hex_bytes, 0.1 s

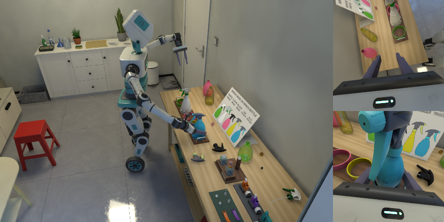R 243 1172 1431, 73 55 40, 48 0 -88, 87. L 145 929 2112, 24 87 -43, -97 20 -13, 56. Base. Camera 1239, -1 57 82, 100 2 0

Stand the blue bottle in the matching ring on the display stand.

800800800800800800307800800800800800800905800800800
